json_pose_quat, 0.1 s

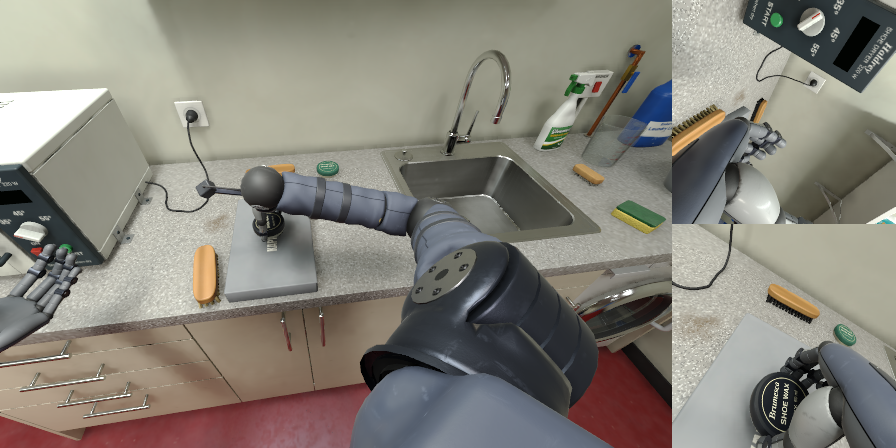R 536 -370 85, 12 4 -99, 64 -77 5, 73, tips 15 4 125, 21 91 126, 4 93 125, -12 88 122, -27 90 109. L 617 -11 244, 9 -76 64, -52 52 68, 84, tips 16 3 124, 21 -96 125, 3 -97 125, -13 -97 122, -28 -97 106. Camera 99 -66 567, 43 -58 -69, -80 -60 0
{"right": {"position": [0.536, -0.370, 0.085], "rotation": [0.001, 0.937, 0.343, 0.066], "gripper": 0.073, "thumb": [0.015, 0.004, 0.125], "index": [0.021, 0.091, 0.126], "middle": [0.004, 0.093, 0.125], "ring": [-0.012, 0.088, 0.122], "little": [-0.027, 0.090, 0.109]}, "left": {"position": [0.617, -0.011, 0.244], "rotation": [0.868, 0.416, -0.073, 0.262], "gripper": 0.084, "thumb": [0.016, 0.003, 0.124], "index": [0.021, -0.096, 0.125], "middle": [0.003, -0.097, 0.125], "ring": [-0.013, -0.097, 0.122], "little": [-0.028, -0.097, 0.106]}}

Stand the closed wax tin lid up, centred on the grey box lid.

{"right": {"position": [0.534, -0.371, 0.063], "rotation": [0.001, 0.937, 0.343, 0.065], "gripper": 0.058, "thumb": [0.015, 0.024, 0.124], "index": [0.021, 0.082, 0.126], "middle": [0.004, 0.085, 0.125], "ring": [-0.012, 0.086, 0.122]}, "left": {"gripper": 0.085, "thumb": [0.015, 0.003, 0.124], "middle": [0.004, -0.097, 0.125]}}
